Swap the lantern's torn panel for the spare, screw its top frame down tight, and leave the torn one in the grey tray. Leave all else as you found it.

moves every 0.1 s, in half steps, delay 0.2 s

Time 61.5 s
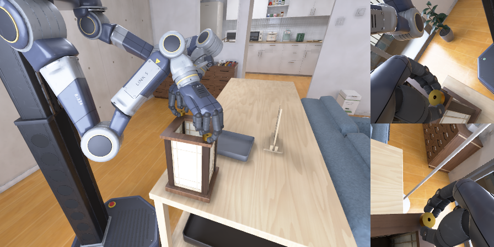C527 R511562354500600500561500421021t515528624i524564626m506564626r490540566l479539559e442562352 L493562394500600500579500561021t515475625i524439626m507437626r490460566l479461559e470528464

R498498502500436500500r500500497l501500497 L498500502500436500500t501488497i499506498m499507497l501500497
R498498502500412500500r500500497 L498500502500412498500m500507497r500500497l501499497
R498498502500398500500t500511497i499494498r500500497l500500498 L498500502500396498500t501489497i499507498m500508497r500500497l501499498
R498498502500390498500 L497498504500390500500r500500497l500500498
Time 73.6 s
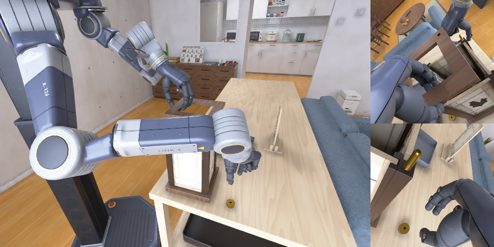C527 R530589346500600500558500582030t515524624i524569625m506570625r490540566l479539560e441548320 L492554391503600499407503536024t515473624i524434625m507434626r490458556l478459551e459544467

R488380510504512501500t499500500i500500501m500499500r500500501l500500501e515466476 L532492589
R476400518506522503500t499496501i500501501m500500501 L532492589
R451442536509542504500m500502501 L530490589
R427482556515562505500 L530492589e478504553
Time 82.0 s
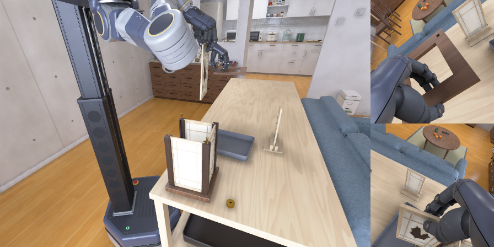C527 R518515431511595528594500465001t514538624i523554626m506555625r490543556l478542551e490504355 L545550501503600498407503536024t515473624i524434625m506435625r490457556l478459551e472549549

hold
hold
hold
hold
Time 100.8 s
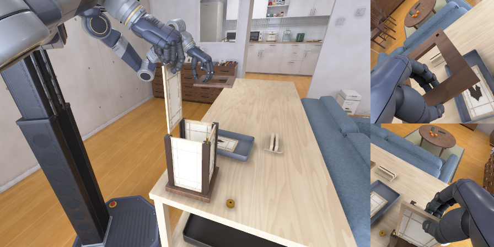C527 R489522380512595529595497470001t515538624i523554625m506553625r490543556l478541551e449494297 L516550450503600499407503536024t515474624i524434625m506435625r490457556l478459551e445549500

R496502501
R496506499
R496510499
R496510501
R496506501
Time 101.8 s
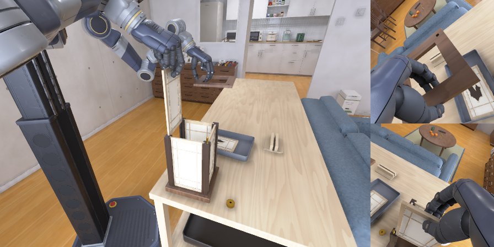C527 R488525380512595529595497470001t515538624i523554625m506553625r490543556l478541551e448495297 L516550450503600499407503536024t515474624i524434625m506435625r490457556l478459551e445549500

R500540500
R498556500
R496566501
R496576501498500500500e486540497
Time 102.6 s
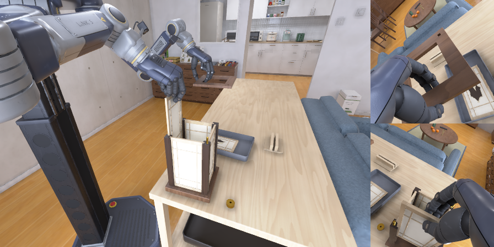C527 R489546379511595528596498471001t515538624i523554625m506553625r490543556l478541551e443506296 L516550450503600499407503536024t514474624i523435625m506435625r490457556l478459551e445548500

R496580501e483538505
R496568501t499516494i499494498m499491495
R498550500
R498536500 Lt502475492
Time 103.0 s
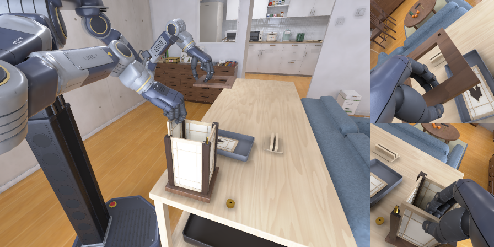C527 R489564380511595528596497470001t515538624i523554625m506553625r490543556l478541551e439515297 L516550450503600499407503536024t514474624i523435625m506435625r490457556l478459551e445549500

R496524499
R498512502
R498502502
hold
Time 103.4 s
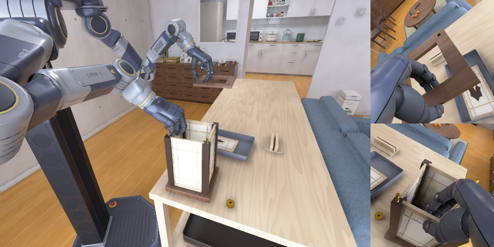C527 R489573380511595528595497470001t515538624i524555625m505553625r490543556l478541551e436520297 L516550450503600499407503536024t514474624i523434625m506435625r490457556l478459551e445549500

R498500500
Rt500512496i499495498m500493497
Rt500504499i500498500m500498499
Rt500499500i500501500m500501500
Rt500498500i500502500m500502500
Rt500497500i500504500m500503500
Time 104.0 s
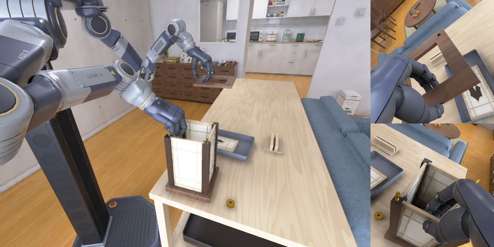C527 R489573379511595528595497470002t515537624i524555625m505553626r490543556l478541551e436520297 L516550450503600499407503536024t514474624i523434625m506435625r490457556l478459551e445549500

Rt500496500i500505500m500504500
Rt500493500i500507500m500509500r500498503l500500503
Rt500495500i500506500r500497504l500499503
Rm501505500r500498506l501498506
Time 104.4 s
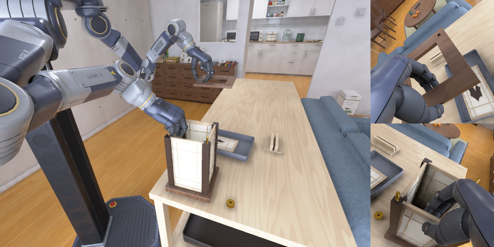C527 R489573379511595528595497470009t515534624i524559626m505557626r490543556l478541551e436520297 L516550450503600499407503536024t514474624i523434625m506435625r490457556l478459551e445549500

Rl500499504
Rl500500503
Rr500500502l500500502
Rr500500502
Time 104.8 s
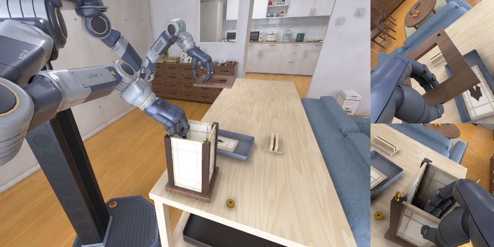C527 R489573379511595528595497470020t515529624i524564626m506564626r490540562l478540556e436520297 L516550450503600499407503536024t514474624i523434625m506435625r490457556l478459551e445549500

Rr500500502
Rr500500502l501500501
R498494502
R498468502 Lt503475492i499510497
R500440500500498500500t500496500i500504500m500504500l500499501e516466493
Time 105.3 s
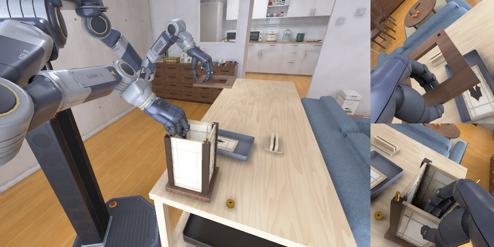C527 R489573379511595528595497470021t515529624i524565626m506564626r490540565l479540559e436520297 L516550450503600499407503536024t514474624i523434625m506435625r490457556l478459551e445549500

R507426495498490500500t500491500i500509500m500510500e513444486
R522428490494482499500m500509500e506428481 L495498495
R560454474492472499500e490420478 L485500471
R597484457492464499500e487418483 L474504442
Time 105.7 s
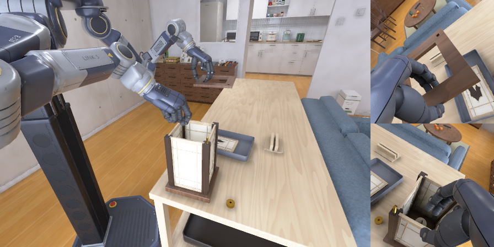C527 R490561379510596527597497475032t515523625i524570626m506571626r490540566l479539560e438513296 L516550450503600499407503536024t515474624i523434625m506435625r490457556l478459551e445549500

R614498444492460497500e501416494 L467506427
R613498439491460496500e519412506 L467504423
R588498443491462496500e521410510 L471502436
R560496448493466495500e517424515 L476502453500500498500
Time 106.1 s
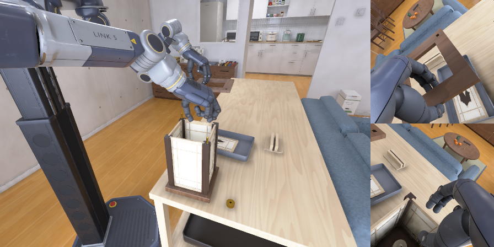C527 R511557369504597523600495502039t515520624i524573626m506574626r490540566l479539560e437495293 L511551437503600499407503536024t515474624i523434625m506435625r490457556l478459551e447549496

R546498448493468495500e508456510 L479502461
R542504449491468496500e504516499 L477500459
R538524448491462496500e500584490 L476502451
R532544449489456496500e496628491 L476504445
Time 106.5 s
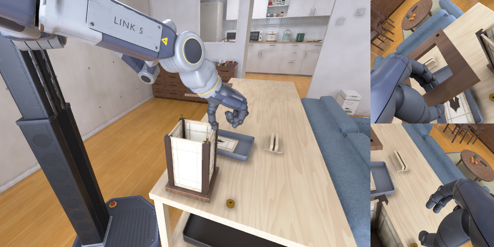C527 R525557357501599517596494528039t515520624i524574626m506574626r490540566l479539560e441479295 L506552426504600499407504536024t515474624i523434625m506435625r490457556l478459551e450549491

R522568459489456496500e501636504 L475504438
R508600481490462498500 L470504429
R498622498490466498500 L465506424502500500500
R497626504491468496500 L463504424
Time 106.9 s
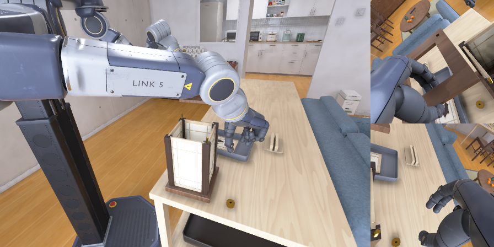C527 R531569347499599510583495556039t515520624i524574626m506574626r490540566l479539560e441502294 L501553413504600499407504536024t515474624i523434625m506435625r490457556l478459551e453548484

R497626504491468496500e523578541 L463504424
R497624504491470496500e529564544 L463504422498500498500
R497610504492474497500 L465504422
R498586502494478497500 L467504427500500498500
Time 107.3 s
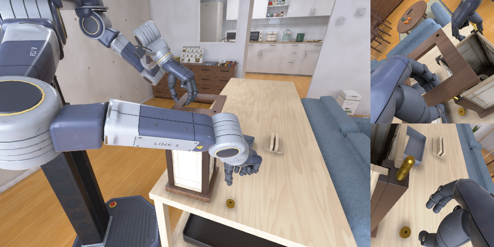C527 R531597347499600504567498574039t515520624i524574626m506574626r490540566l479539560e445522302 L494554396503600500407503536024t515474624i523434625m506435625r490457556l478459551e458546472

R498556502494484497500 L472508442
R498522502 L482520466t501475492e500496478
R498502502 L490522488
L496512499
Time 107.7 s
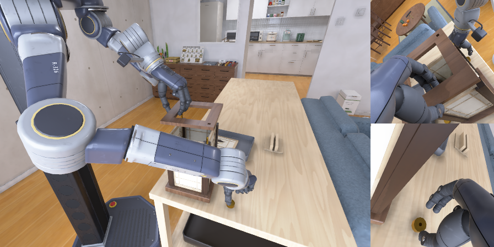C527 R531614347500600500555500583039t515520624i524574626m506574626r490540566l479539560e449533310 L488556381504600501407504536024t515474624i523434625m506435625r490457556l478459551e460543460

hold
hold
hold
hold
hold
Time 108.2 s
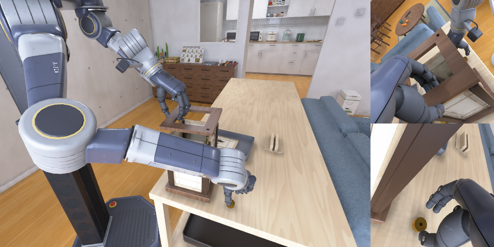C527 R531614347500600500556500583039t515520624i524574626m506574626r490540566l479539560e449533310 L488559380504600501407504536024t515474624i523434625m506435625r490457556l478459551e460544460

R497496504
hold
R500496502
hold
R498498502
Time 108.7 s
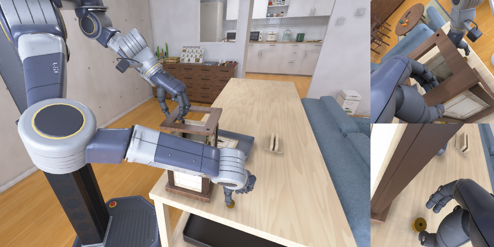C527 R531614348500600500556500583039t515520624i524574626m506574626r490540566l479539560e449533310 L488559380504600501407504536024t515474624i523434625m506435625r490457556l478459551e460544460

hold
L498506502497500504500
L498514502495502505500
L498512502497502504500
hold
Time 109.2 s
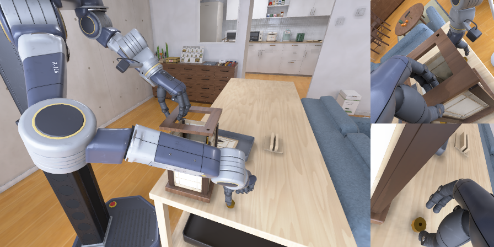C527 R531614347500600500556500583039t515520624i524574626m506574626r490540566l479539560e449533310 L488559380503600500407503536024t515474624i523434625m506435625r490457556l478459551e459544460

L498498502
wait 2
L498496502
L500494502498502500500t500475492i500510497
L500500502
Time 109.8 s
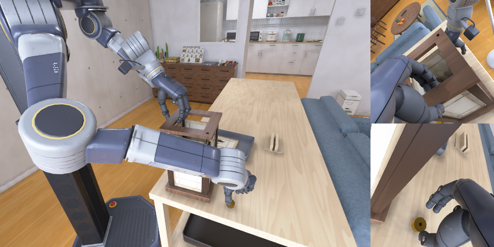C527 R531614347500600500556500583039t515520624i524574626m506574626r490540566l479539560e449533310 L488561380501600499407502537024t515474624i523434625m506435625r490457556l478459551e458545461

L498506502
L498510502
L498510502
L498508502
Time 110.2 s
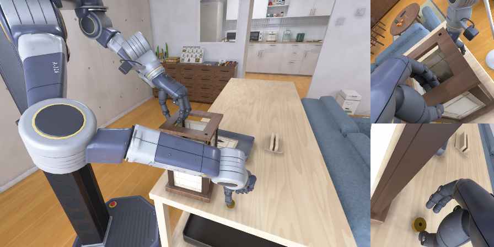C527 R531614348500600500556500583039t515520624i524574626m506574626r490540566l479539560e449533310 L488562380501600498407502537024t514474624i524435625m507435625r490457556l478459551e458546461

hold
hold
hold
L497494504500498502500
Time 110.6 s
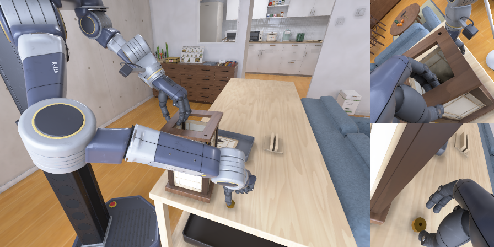C527 R531614348500600500556500583039t515520624i524574626m506574626r490540566l479539560e449533310 L488563380502600498407502537024t514474624i524435625m507435624r490457556l478459551e458546462

L497488504499498504500t503474492i498508498
L498488502497496508500
L500490502494496509500
L499492504494496509500
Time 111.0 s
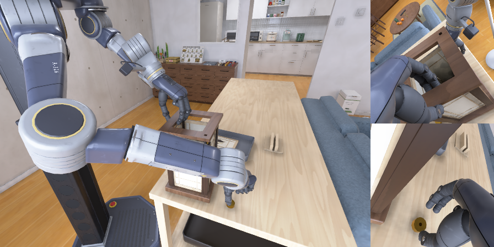C527 R531614347500600500556500583039t515520624i524574626m506574626r490540566l479539560e449533310 L488562380500600498407501537024t514474624i524435625m507435625r490457556l478459551e458546461

L499494504496494509500
L500498502
L498502502
L498502502
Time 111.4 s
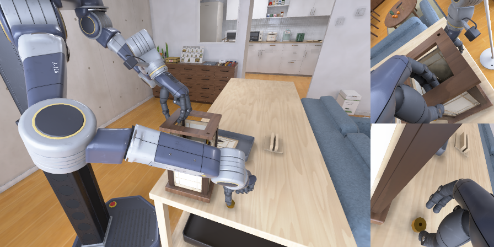C527 R531614348500600500556500583039t515520624i524574626m506574626r490540566l479539560e449533310 L488561380492600494406495533024t515474625i524435625m506435625r490457556l478459551e458546461

hold
hold
hold
hold
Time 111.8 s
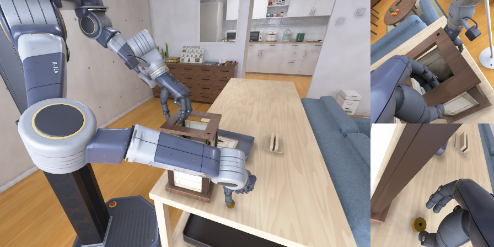C527 R531614348500600500556500583039t515520624i524574626m506574626r490540566l479539560e449533310 L488561380492600494406495533024t515474625i524435625m506435625r490457556l478459551e458546461

L497502504
hold
hold
hold
L498494502
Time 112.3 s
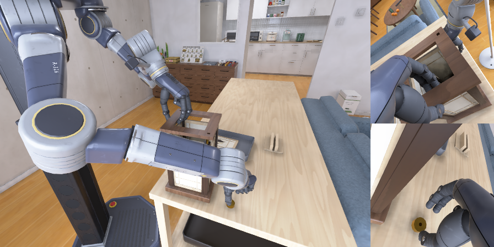C527 R531614347500600500556500583039t515520624i524574626m506574626r490540566l479539560e449533310 L488562380493600494406495533024t515474625i524435625m506435625r490457556l478459551e458546461

L498490502500502500500
L498492502500504498500
L498496502501506496500
L496500501501504496500
